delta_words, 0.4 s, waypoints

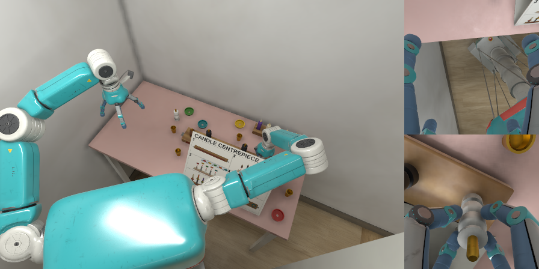R 304 1083 558, 0 100 0, 70 0 -71, 31, tips 0 -23 123, 22 0 123, 0 22 123, -22 0 123. L -295 692 553, 0 100 0, 97 0 24, 126, tips 0 73 123, 73 0 123, 0 -73 123, -73 0 123. Base. Camera 1177, 0 84 54, 100 0 0

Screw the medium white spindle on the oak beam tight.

R right 1 ccw 48 open 5t500498500i503500500m500502500r498500500 L right 0 B500500500
